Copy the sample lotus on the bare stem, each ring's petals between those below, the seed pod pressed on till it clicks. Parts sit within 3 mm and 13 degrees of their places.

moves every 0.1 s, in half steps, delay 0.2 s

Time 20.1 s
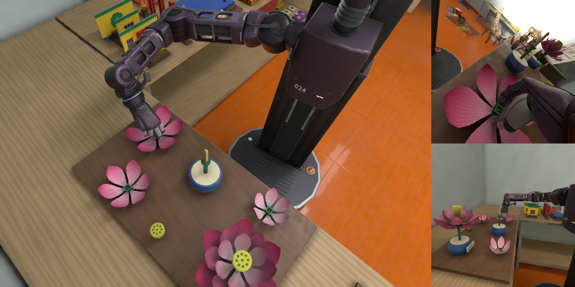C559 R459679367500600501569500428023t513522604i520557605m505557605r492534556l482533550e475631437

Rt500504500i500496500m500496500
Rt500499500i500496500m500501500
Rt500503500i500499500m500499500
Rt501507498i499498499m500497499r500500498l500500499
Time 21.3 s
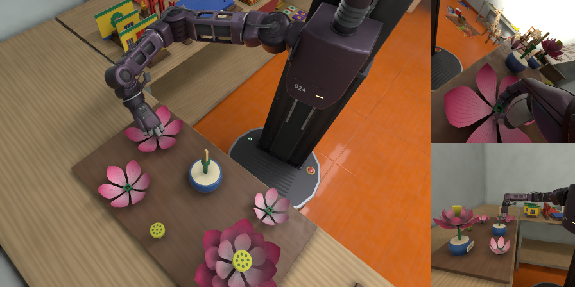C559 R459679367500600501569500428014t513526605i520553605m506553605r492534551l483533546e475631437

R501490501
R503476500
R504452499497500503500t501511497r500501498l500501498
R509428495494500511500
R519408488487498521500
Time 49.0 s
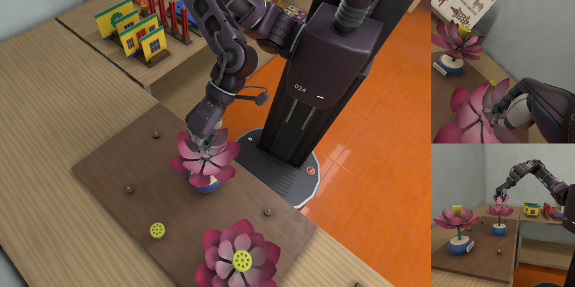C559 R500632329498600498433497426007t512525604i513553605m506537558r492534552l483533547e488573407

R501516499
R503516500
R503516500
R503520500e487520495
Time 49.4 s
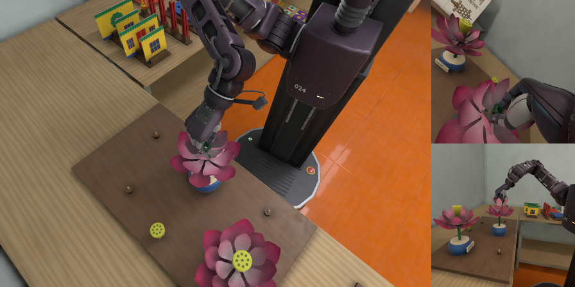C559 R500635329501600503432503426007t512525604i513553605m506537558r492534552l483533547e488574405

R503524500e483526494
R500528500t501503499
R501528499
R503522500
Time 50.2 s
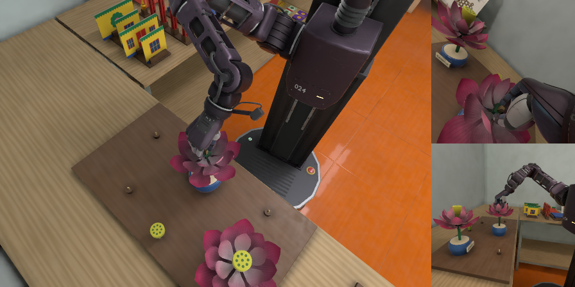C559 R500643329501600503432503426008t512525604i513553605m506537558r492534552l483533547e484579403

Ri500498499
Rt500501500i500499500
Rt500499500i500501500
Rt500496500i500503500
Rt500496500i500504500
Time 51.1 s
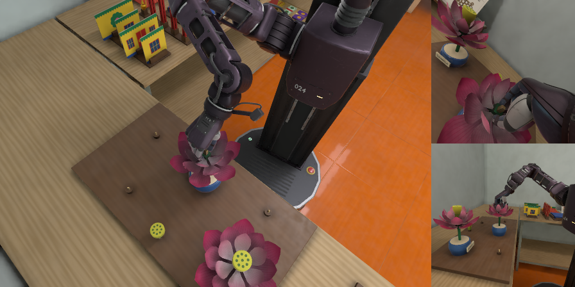C559 R500643329501600503432503426013t512521604i513556605m506537558r492534552l483533547e484579403

R503492500i499503500
R503482500i500503500
R501464499499496501500t500501500m500500501r500500501l500500501
R499446496497492503500i501500500m500500502r500500502
R488438481487478509500i500499500m500499503
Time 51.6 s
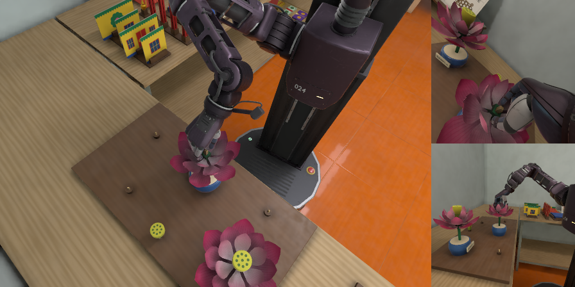C559 R500640329501600503433502426017t512519604i512559605m506537558r492534552l482533547e485578404

R477444467477464513500m500500503r500500502l500500501
R469462455471456519500l500500501e471540530
R466478452471454525500r500500502l500500501e470548523
R466492449475452526500l500500501e473546515
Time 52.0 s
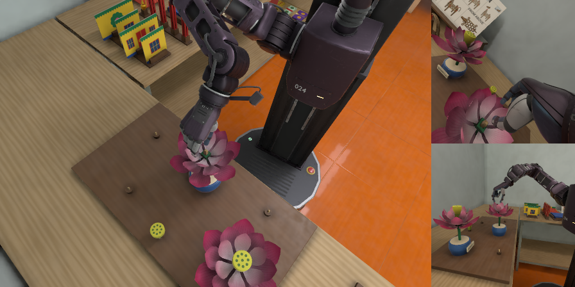C559 R495630323493599490450488414015t512520604i513559605m506536562r492534554l482533549e483580410

R466502449481448526500e480540508
R465510448489446524500l500500501e486530497
R466514449495448521500e488530487
R470516454501452518500t501500500e488530478
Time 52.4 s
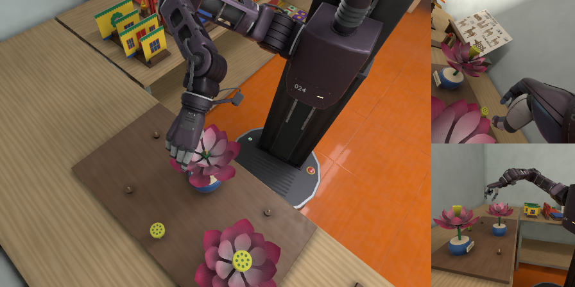C559 R488629313483595474484471406015t512520604i513559605m506536562r492534555l482533550e479588411

R474518461502456517500e492526474
R476520465504460516500
R478520468504462513500
R480524470507464513500
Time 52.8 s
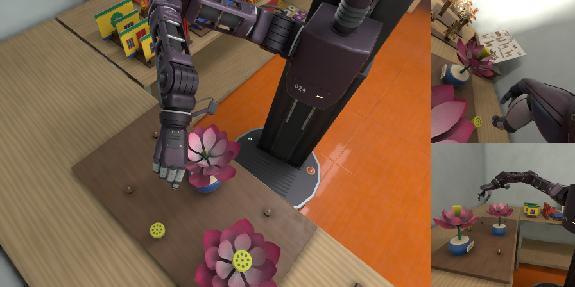C559 R482633305481594470516473405015t513520604i513559605m506536562r492534555l482533550e477592406

R480528470508462514500
R478536468511458514500
R480544467512454513500
R480556467514448512500
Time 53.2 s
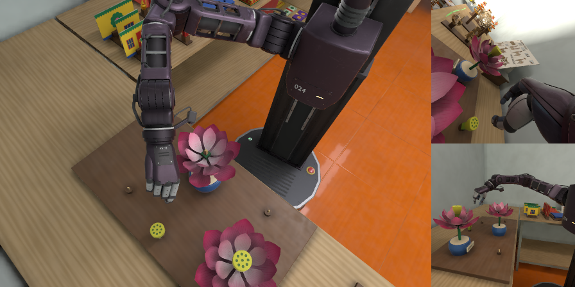C559 R477638299481594471541480411015t513520604i513559605m506536562r492534555l482533550e476599398

R483566470514446512500
R488568478511452512500
R492564486507460513500
R497550494504472510500e514524465
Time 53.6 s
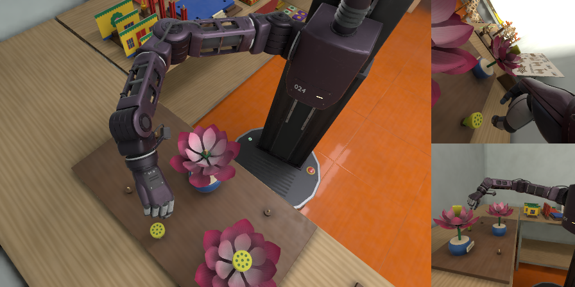C559 R474650293484595474569492428015t513520604i513559605m506536562r492534555l482533550e478611384

R500538497501482507500
R501520499
R503508500
hold
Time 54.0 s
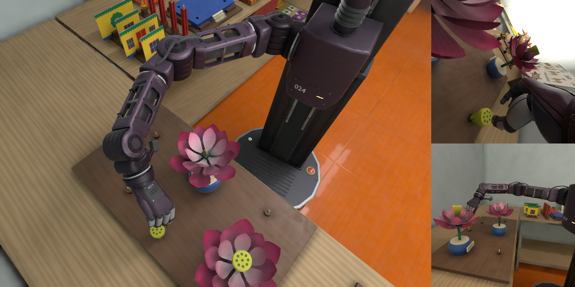C559 R473658292484595473579496439015t513520604i513559605m506536562r492534555l482533550e480614379

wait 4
Rt500499501i500502501m500500501
Rt500492502i500509502m499501510
Rt500482502i502519502m498509527
Rt500474499i505525499m498531540
Rt500476497i505520497m500549533
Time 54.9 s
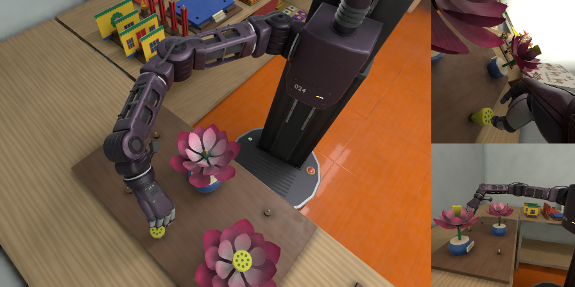C559 R473659292483595473579496439018t513519605i513562606m505536564r492534555l482533550e480615379

Ri506512497m501540517
Rm502526502
Rm501512500
Rt500499500m501507500
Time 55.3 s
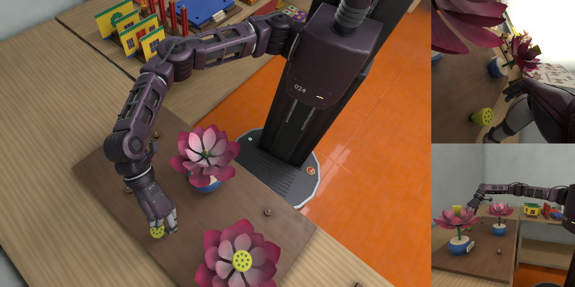C559 R473658292483595473579496439080t513491603i518585606m504581606r492534555l482533550e480615379

Rt500501501i500501500m500499501
R500508497t500517502i500489500m500489500
R497520494t500516501
R495534491t500514500i500490499m500489499
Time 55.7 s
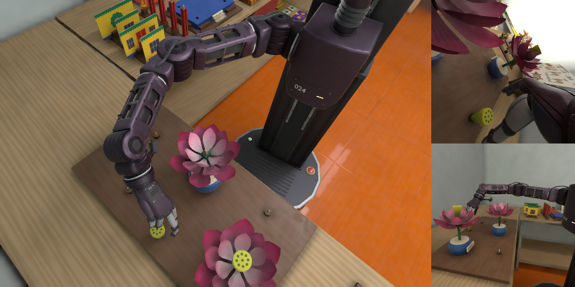C559 R473659292483595473579496439081t513490603i520586605m505588606r492534555l482533550e480615379

R493538490t500508499i500492499m500489499
R495540489500500503500t500508500i500495500m500493500r500500499
R495538489t500503500i500496500m500495500r499500500
R496534490
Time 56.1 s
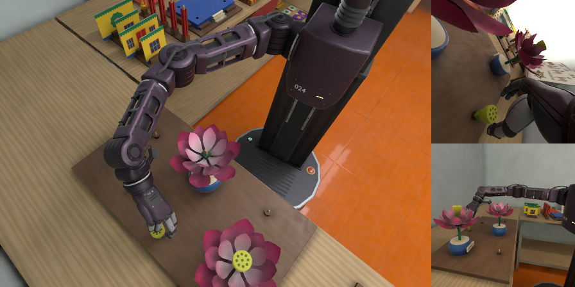C559 R471665290484595473579496439053t513507604i520572605m505573605r492534555l482533550e482620376

R499526493
R499516496t500499500
hold
hold
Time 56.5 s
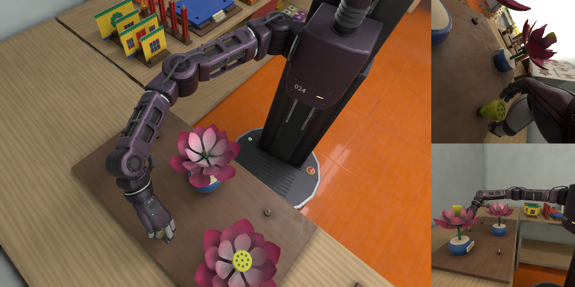C559 R470671289483595473579497439048t513510604i520570605m505570605r491534555l482533550e484623373

hold
Rt500505500i500495500m500495500
hold
Rt500505500i500495500
Rt500504500i500495500m500495500
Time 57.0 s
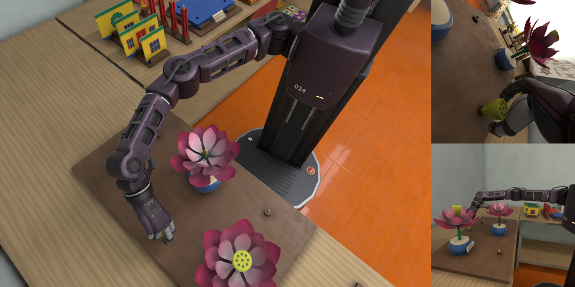C559 R470672288483595473579497439044t513511604i520567605m505568605r491534555l482533550e484623373

Rt500504500i500496500m500495500
Ri500496500
Rt500504500i500496500m500495500
Rt500499500i500501500m500495500
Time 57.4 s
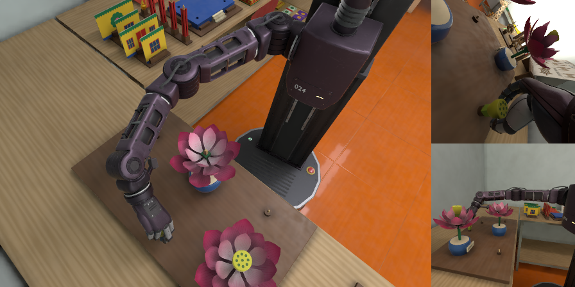C559 R470672288483595473579497439034t513516604i520562605m505562605r491534555l482533550e484623373

Ri500501500
Rt500504500i500498500m500500499
Rt500511498i500495499m500499499r500500498l500500498
Rt500510498i500496499m500500499
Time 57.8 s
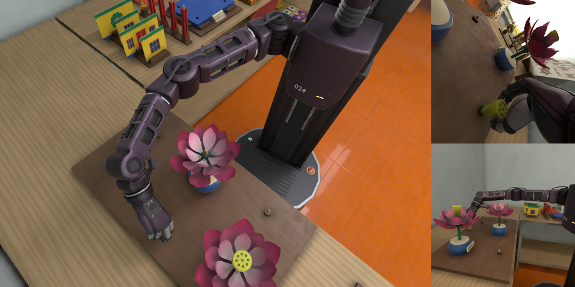C559 R470672288483595473579497439033t513514605i520562605m505558605r491534555l482533550e484623373

Rt500506499m500498500r500500498l501500498
Rt501506499m500497499r500500498l501500498
R503494500t501507499i499495500m500496499r500500498
R503480500r500500498l500500498
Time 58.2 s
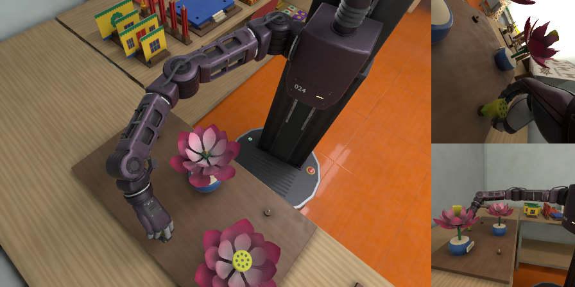C559 R470672288483595473579497439030t512518604i520561605m505560605r491534553l482533548e484623373

R504462502499498501500t501508499m500496499r500500498l500500498
R505436506t501509499i499494499r500500498
R508414509497500503500m500496499r500500498l500501498e488450522
R514392517494500503500r500501498e482436536
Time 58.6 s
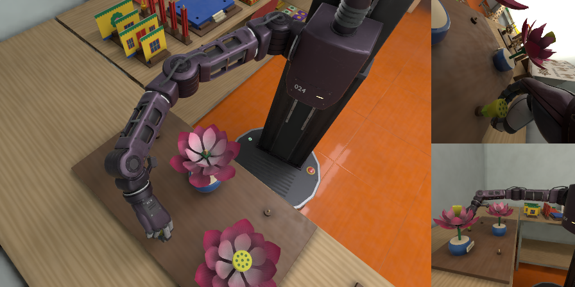C559 R470668289482594472579497439030t513518604i520561606m505559605r491534551l482533546e483620374

R523380530493500504500t501510498m500496499r500501498l500501498e477430552
R534378545r500501498e477432563
R542384557t501511498m500495499e481438567
R552396570501498499500t501512498i500493499r500501499l500501499e484444570
